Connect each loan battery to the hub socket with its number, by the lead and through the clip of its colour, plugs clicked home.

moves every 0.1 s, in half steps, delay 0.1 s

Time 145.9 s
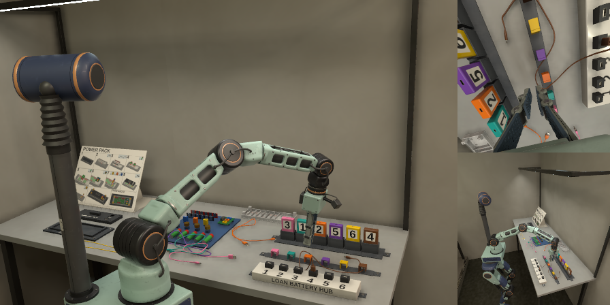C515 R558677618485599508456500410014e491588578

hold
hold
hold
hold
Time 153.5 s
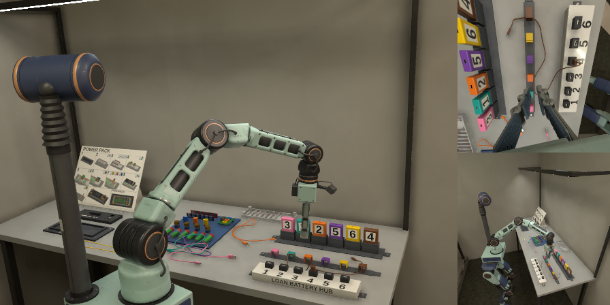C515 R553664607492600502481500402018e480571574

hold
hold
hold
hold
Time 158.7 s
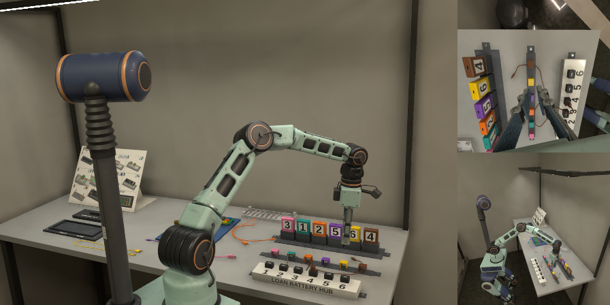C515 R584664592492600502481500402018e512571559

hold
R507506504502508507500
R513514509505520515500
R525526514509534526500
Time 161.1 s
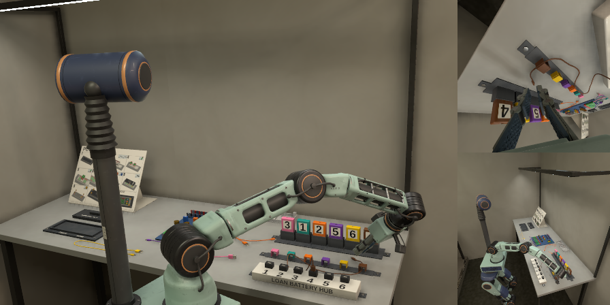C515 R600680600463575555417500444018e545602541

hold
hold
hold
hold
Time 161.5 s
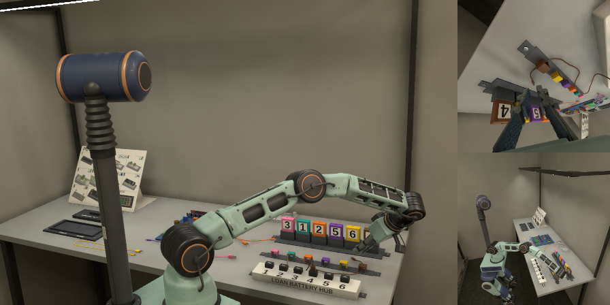C515 R600680600463575555417500444018e545602541

hold
hold
hold
hold
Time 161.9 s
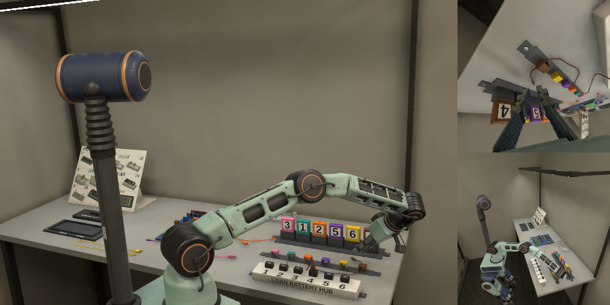C515 R600680600463575555417500444018e545602541

hold
hold
hold
hold
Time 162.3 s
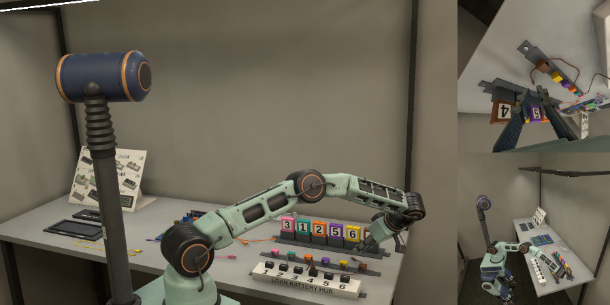C515 R600680600463575555417500444018e545602541

hold
hold
hold
hold
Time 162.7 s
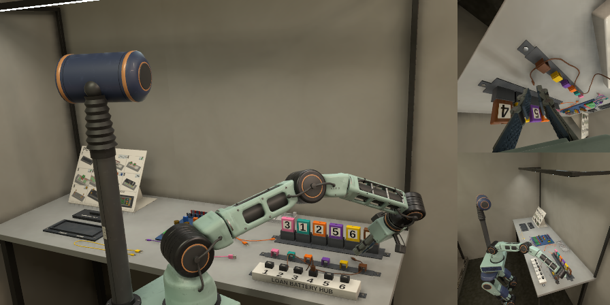C515 R600680600463575555417500444018e545602541

hold
hold
hold
hold
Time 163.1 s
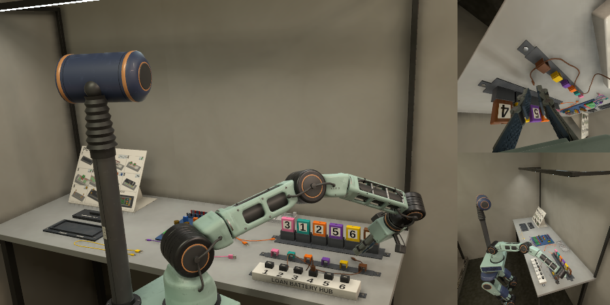C515 R600680600463575555417500444018e545602541

hold
hold
hold
hold
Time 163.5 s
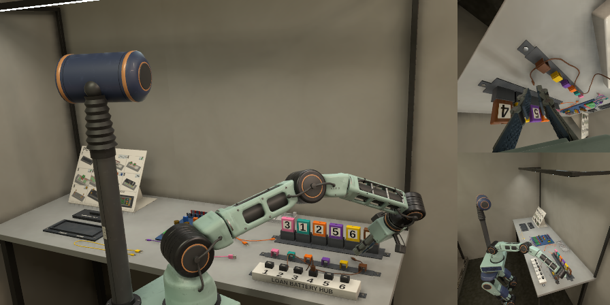C515 R600680600463575555417500444018e545602541

hold
hold
hold
hold
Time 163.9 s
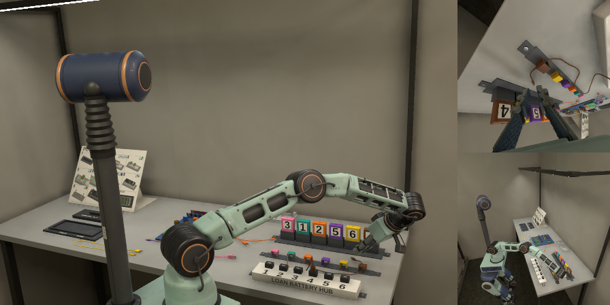C515 R600680600463575555417500444018e545602541

hold
hold
hold
hold
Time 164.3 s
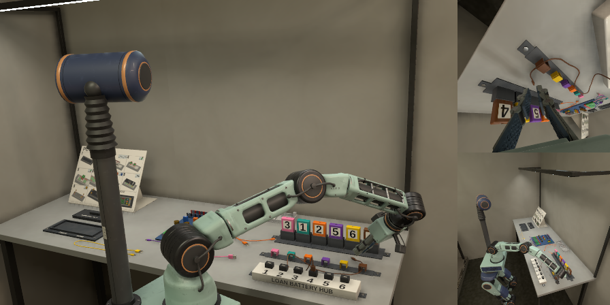C515 R600680600463575555417500444018e545602541

hold
hold
hold
hold
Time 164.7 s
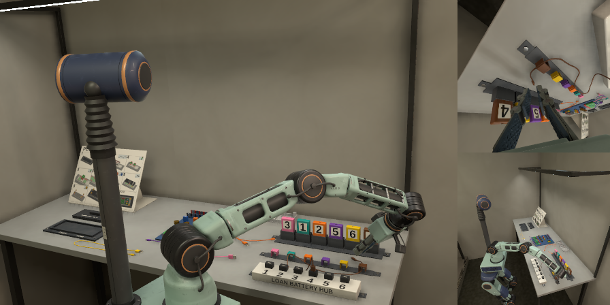C515 R600680600463575555417500444018e545602541

hold
hold
hold
hold
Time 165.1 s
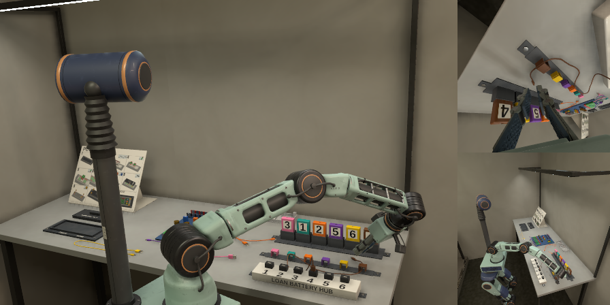C515 R600680600463575555417500444018e545602541

hold
hold
hold
hold
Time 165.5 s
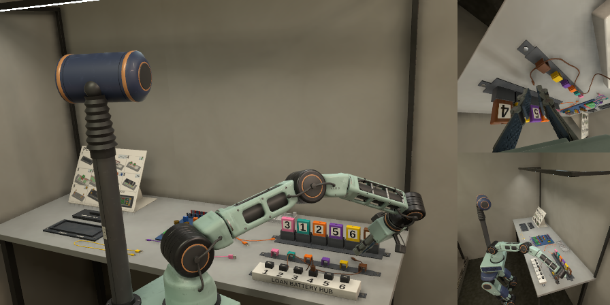C515 R600680600463575555417500444018e545602541

hold
hold
hold
hold
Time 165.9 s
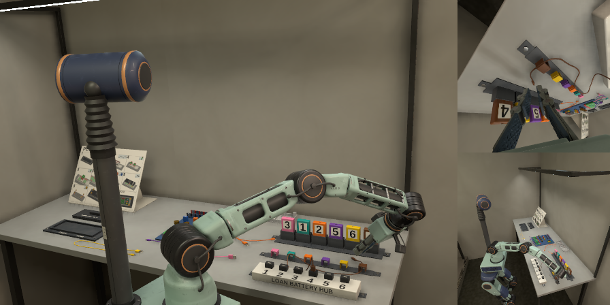C515 R600680600463575555417500444018e545602541

hold
hold
hold
hold
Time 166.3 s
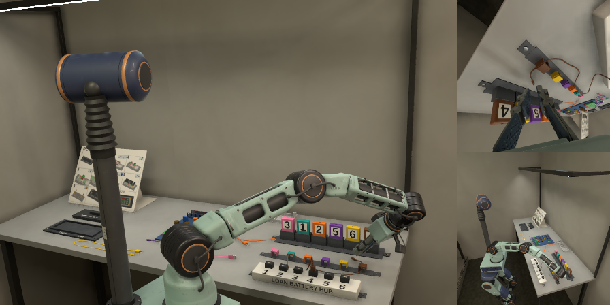C515 R600680600463575555417500444018e545602541

hold
hold
hold
hold
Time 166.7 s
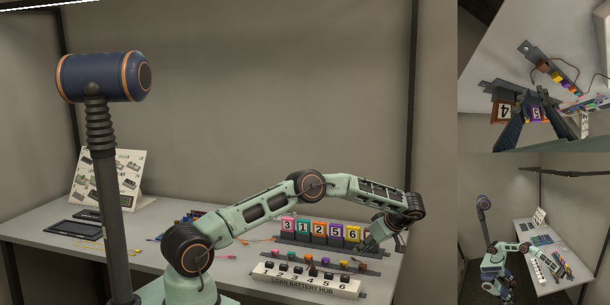C515 R600680600463575555417500444018e545602541

hold
hold
R500500500502500501496
R497508503510504506500
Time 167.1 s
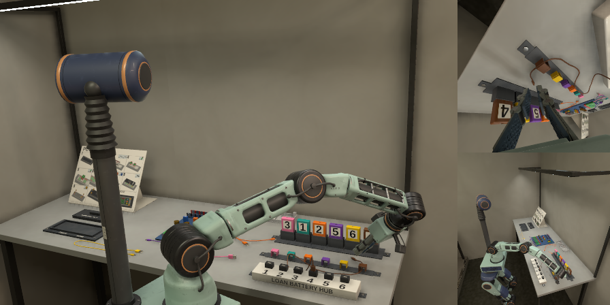C515 R600680600463575555417500444018e545602541

R493516505519510511500
R491526508528514517500
R489528509532514518500
R492528509524510513500
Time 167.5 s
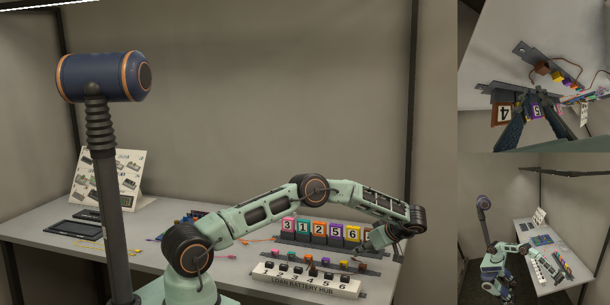C515 R598684602461561569413500451014e548606536

R495520509510504506500
R495514506
R499514502
R500512500
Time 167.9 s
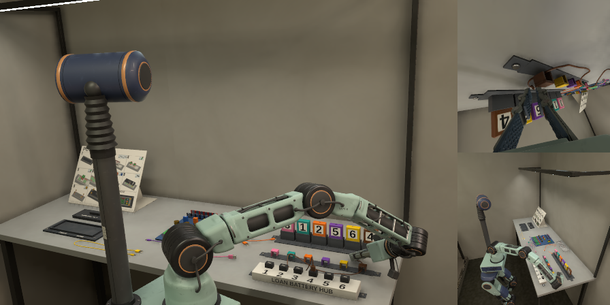C515 R597688603461553575411500453014e549610535

R500510500
hold
hold
hold
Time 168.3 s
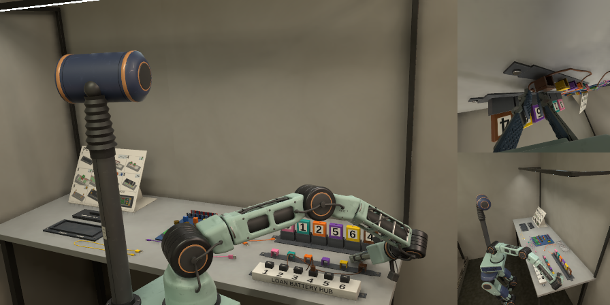C515 R597689603461553575412500453014e550611535

hold
hold
hold
hold
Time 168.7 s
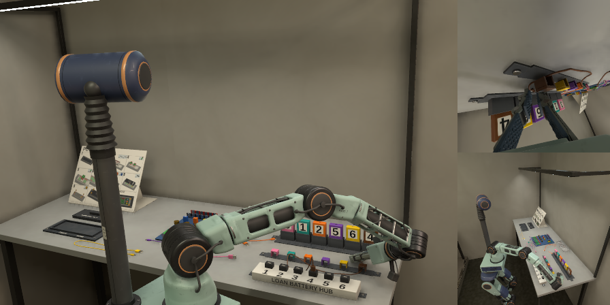C515 R597689603461553575412500453014e549611535

hold
hold
hold
hold
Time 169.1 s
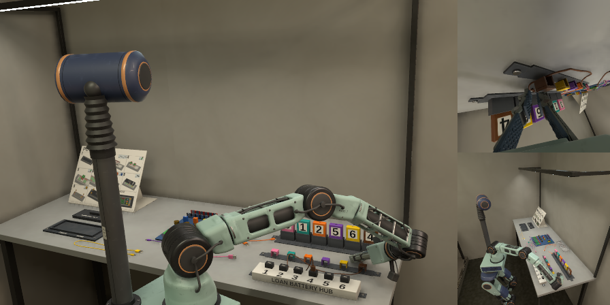C515 R597689603461553575412500453014e549611535

hold
hold
hold
hold
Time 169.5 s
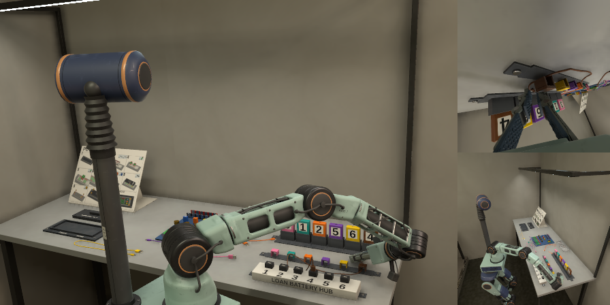C515 R597689603461553575412500453014e549611535

hold
hold
hold
hold
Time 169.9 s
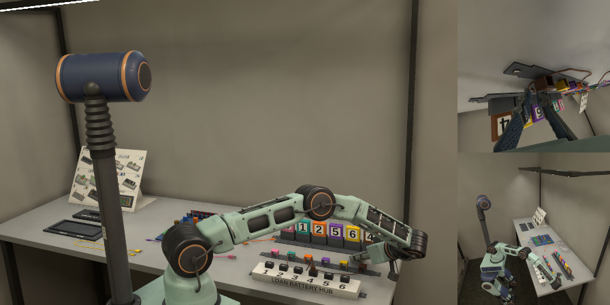C515 R597689603461553575412500453014e549611535

hold
hold
hold
hold
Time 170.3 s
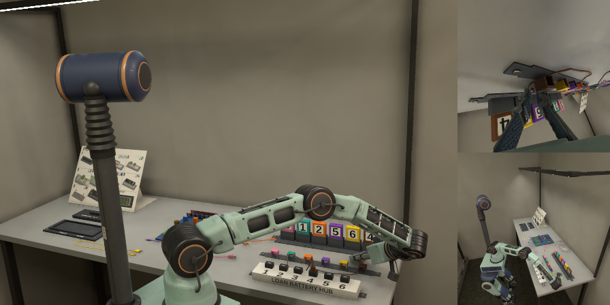C515 R597689603461553575412500453014e549611535

hold
hold
hold
hold
